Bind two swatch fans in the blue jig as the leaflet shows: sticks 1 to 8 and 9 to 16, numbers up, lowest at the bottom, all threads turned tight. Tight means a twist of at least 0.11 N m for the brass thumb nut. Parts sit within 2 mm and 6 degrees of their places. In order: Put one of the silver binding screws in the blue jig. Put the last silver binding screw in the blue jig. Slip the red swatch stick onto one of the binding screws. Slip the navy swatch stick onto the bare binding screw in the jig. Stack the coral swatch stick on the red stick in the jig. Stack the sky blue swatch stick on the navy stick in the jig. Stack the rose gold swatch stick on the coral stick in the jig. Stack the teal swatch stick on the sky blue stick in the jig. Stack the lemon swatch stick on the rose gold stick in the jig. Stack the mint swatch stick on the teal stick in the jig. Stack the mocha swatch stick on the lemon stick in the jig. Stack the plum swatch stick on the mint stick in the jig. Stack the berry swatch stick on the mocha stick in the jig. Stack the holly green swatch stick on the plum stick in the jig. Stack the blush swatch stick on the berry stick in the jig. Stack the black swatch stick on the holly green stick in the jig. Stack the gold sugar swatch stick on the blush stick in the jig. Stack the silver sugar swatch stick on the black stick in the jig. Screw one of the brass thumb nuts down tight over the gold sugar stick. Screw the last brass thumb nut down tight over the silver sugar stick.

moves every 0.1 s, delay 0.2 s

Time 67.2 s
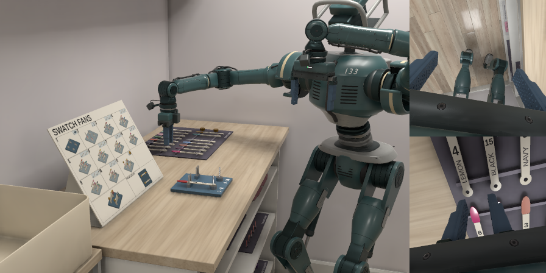C516 R464637730499600499529501596030e521580779 L580575606501600500428500569110e653532595

R488503538
R491502527
R496501514
hold
hold
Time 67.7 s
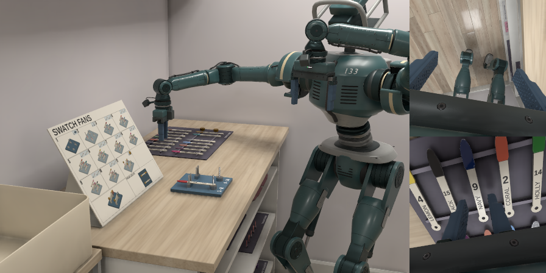C516 R458638750500600499530501595030e524576785 L580575606501600500428500569110e653532595

hold
R499506498500499500495
R499512496500499500494
R500514497
R501511499
R501507500
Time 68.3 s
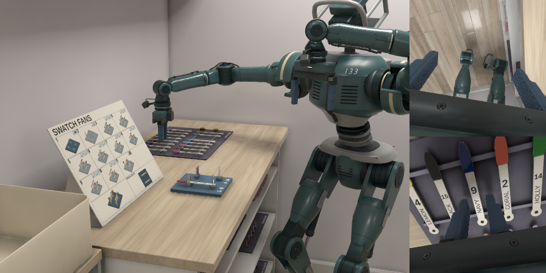C516 R458640750500600500529501596024e524577785 L580575606501600500428500569110e653532595

hold
hold
R500500500500500500476
hold
hold
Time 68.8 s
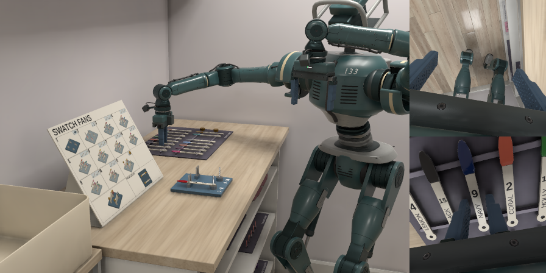C516 R458643749500600500529500596024e524578784 L580575606501600500428500569110e653532595

hold
hold
hold
R501488497
R503477491
R510477475
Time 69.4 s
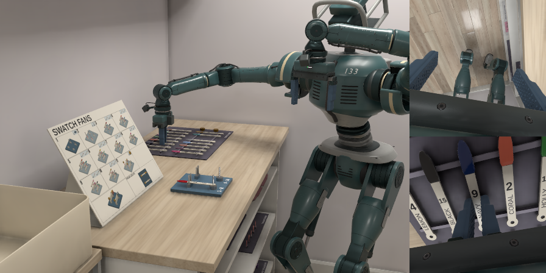C516 R458643749500600500529500596011e524578784 L580575606501600500428500569110e653532595

R518485458
R522492449e493504489
R523493447e491505485
R524494447
R524495447
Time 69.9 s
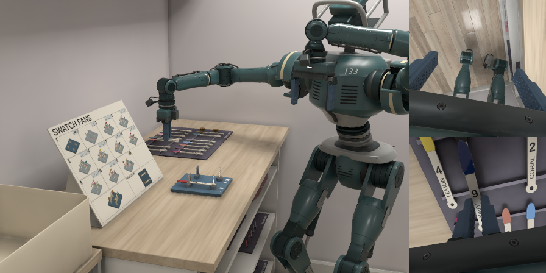C516 R464635734499600500529500596011e522578782 L580575606501600500428501569110e653532595

R524495446
R523495447
R524496447499500500500
R523496447
R523497446e490509460
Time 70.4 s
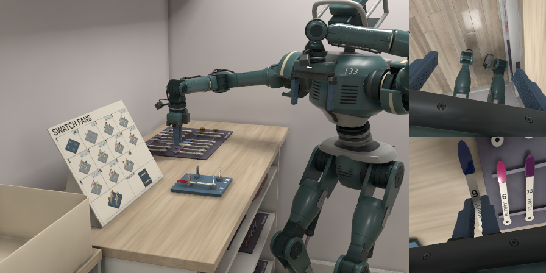C516 R477632707499600500529500596011e517583770 L580575606501600500428501569110e653532595

R524497447e492507459
R524497447e494506457
R523497448
R523497447
R523498447
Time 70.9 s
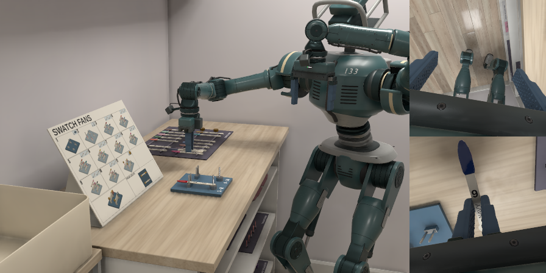C516 R489630679499600500529500596011e512588749 L580575606501600500428501569110e653532595

R523501449
R521502452499500500500
R517503463
R511503474
R506503487
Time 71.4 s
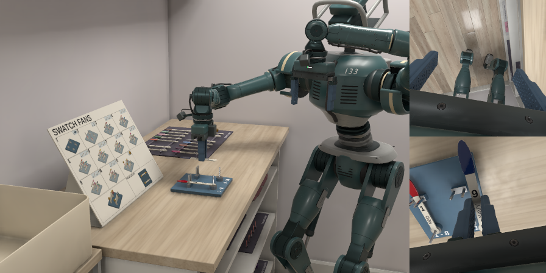C516 R501629652500600500529500596011e514590725 L580575606501600500428501569110e653532595

hold
R500500500
hold
hold
hold
R500501500
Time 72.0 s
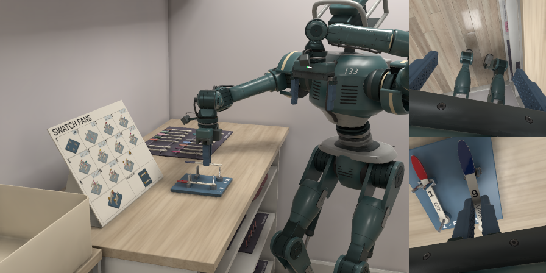C516 R504630645500600499530501596011e516591718 L580575606501600500428500569110e653532595

R500504500
R500506499
R500506499
R500506500
R500506500
R500506500
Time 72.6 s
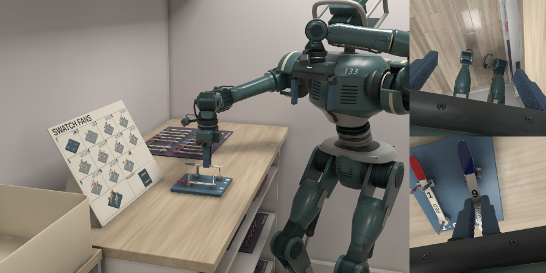C516 R504632645500600499529501596011e516592718 L580575606501600500428500569110e653532595

R500506500
R500506500
R500506500
R500506500
R500506500
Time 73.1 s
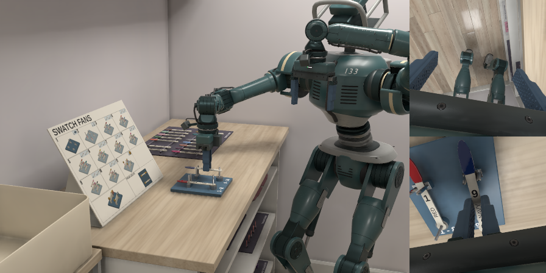C516 R504635645500600499529501596011e516593718 L580575606501600500428500569110e653532595

R500505500e499498500
R500505500
R499505501
R500506501
R500505500
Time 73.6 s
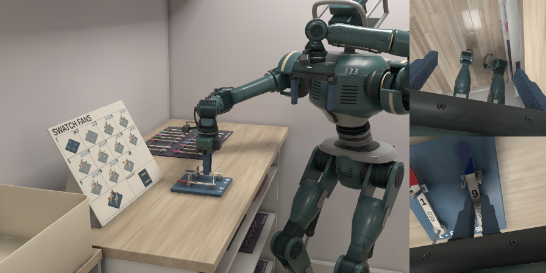C516 R504638645499600499530501596011e516593719 L580575606501600500428500569110e653532595

hold
R500500500500500500513
hold
hold
hold
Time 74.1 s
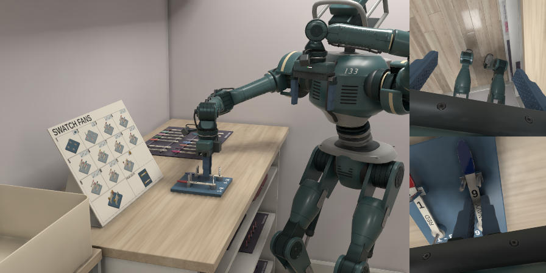C516 R504640645500600499530501596015e517594719 L580575606501600500428500569110e653532595

hold
hold
R499487501
R498475504
R493473519
R487481536
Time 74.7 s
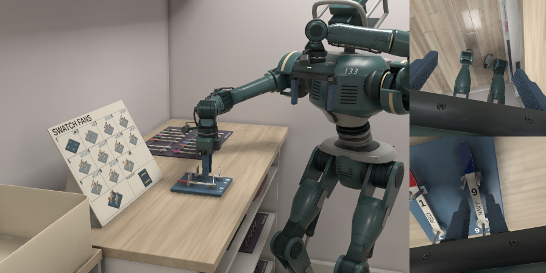C516 R503637645500600499530501596024e516593719 L580575606501600500428500569110e653532595

R482491548
R481500552
R481504554
R480504554
R480504555e502490549
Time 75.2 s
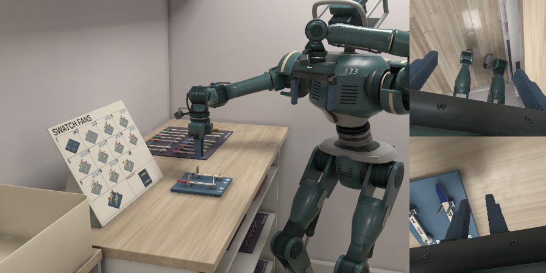C516 R496631666499600499530501596024e513591736 L580575606501600500428500569110e653532595

R480504554501500500503
R480504554
R480504554
R480504555
R480504554
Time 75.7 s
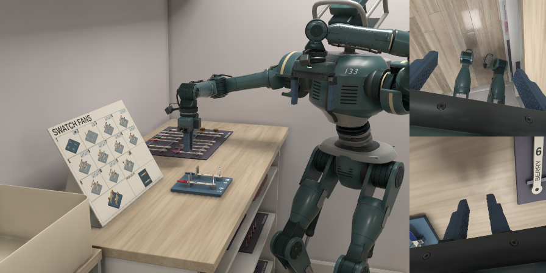C516 R485633695499600499529501596027e515587762 L580575606501600500428500569110e653532595

R480504554
R480504554
R480504555
R480504555501500500503
R480504555
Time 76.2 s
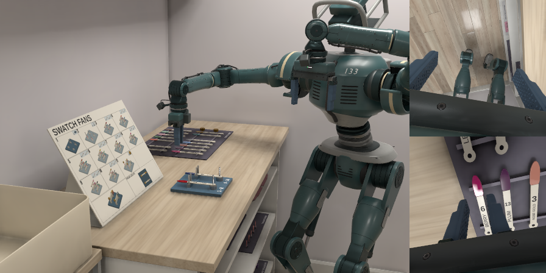C516 R476635720499600499529501596027e522579781 L580575606501600500428500569110e653532595

R480504554
R480503553
R482503549
R486503540
R490502527
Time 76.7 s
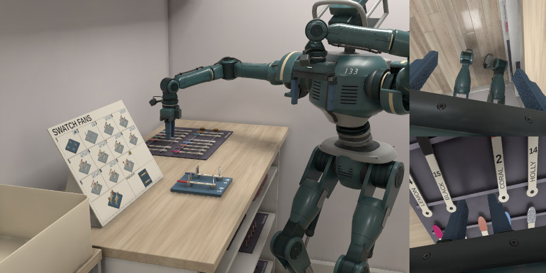C516 R465637751500600499529501596030e528571790 L580575606501600500428500569110e653532595

R495501514
hold
R500500501
hold
R500501500500500500495
R500507498
R499513497500500500494
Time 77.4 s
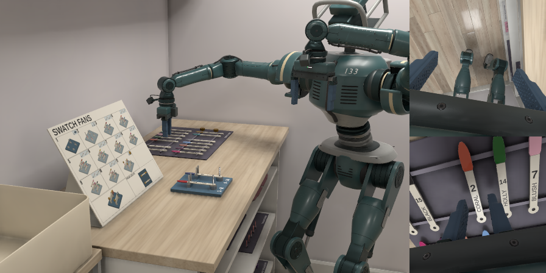C516 R461638761499600500529501596030e529570791 L580575606501600500428500569110e653532595

R499514497
R500512499
R501507500
R500503500
hold
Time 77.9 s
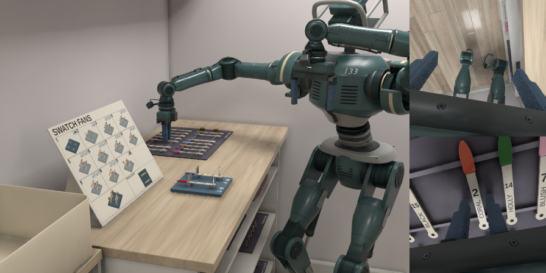C516 R461643760499600500529501596024e528571790 L580575606501600500428500569110e653532595

R500500500500500500476
hold
hold
hold
hold
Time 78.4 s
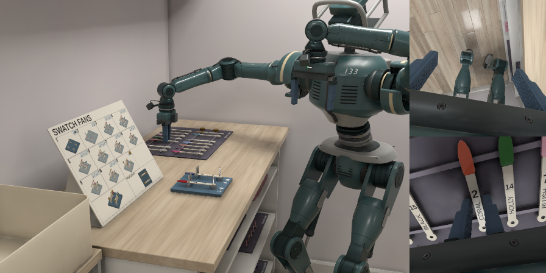C516 R461644760499600499530501596013e528571790 L580575606501600500428500569110e653532595

hold
R501488497
R502477490
R507477473
R512486455
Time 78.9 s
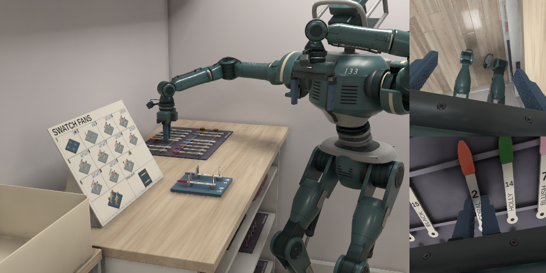C516 R461640759499600500529501596011e528571791 L580575606501600500428501569110e653532595

R515493445
R515495444
R516495444
R516495443e485513476
R515496444e485512473
